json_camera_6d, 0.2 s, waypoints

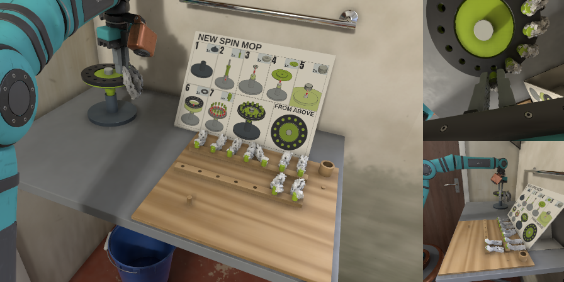R -259 -211 933, -6 83 56, 58 -42 70, 13. Camera 545, 7 -83 -56
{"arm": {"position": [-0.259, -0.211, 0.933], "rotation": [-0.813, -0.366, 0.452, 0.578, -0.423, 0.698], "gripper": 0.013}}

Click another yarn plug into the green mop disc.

{"arm": {"position": [-0.260, -0.212, 0.934], "rotation": [-0.818, -0.369, 0.442, 0.571, -0.422, 0.704], "gripper": 0.000}}
